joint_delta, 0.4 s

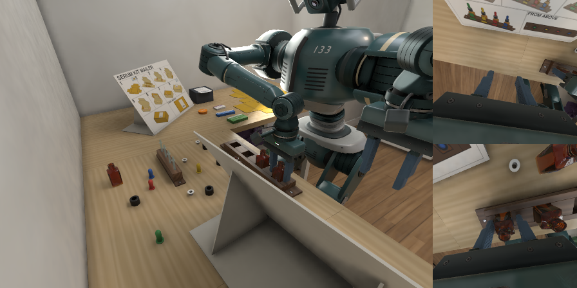R joints 95 -9 -106 97 -87 73 -75, 297 122 46, 0 0 -100, 0 -100 0, 47. L joints 93 92 -74 132 102 -104 42, 292 362 194, 1 0 -100, 0 -100 0, 47. Torso joints 363. Base. Camera 708 501 454, -41 -77 -49, -87 49 -4

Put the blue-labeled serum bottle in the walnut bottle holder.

R546515557514549545493511
